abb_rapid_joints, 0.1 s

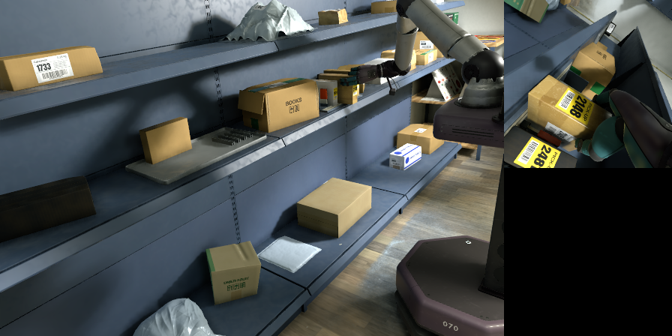R joints 19 55 -27 91 -68 -91 -44, 646 -188 900, 99 1 -13, -1 100 -2, 39, tips 15 19 124, 24 73 125, 6 73 126, -10 43 56, -22 42 51. Torso joints 584. Base. Camera -264 1368 1258, 65 -65 -39, -73 -67 -10
MoveAbsJ [19.2,54.5,-27.2,91.0,-68.0,-91.3,-44.0], vmax, fine, tool0;
g_MoveTo 39.2;
Set_thumb [15.0,19.1,124.5];
Set_index [23.7,73.4,125.2];
Set_middle [6.1,73.3,125.9];
Set_ring [-9.8,42.9,55.6];
Set_little [-21.9,41.8,50.8];
Set_torso [584.1];
Set_base [0.0,0.0,0.0];

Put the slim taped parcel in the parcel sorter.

MoveAbsJ [19.3,54.6,-27.2,91.0,-67.9,-91.4,-44.2], vmax, fine, tool0;
g_MoveTo 44.6;
Set_thumb [15.0,15.1,124.5];
Set_index [23.6,77.4,125.2];
Set_middle [6.1,77.3,125.9];
Set_ring [-10.0,42.3,56.1];
Set_little [-21.5,41.8,50.8];
Set_base [-0.1,0.0,0.0];
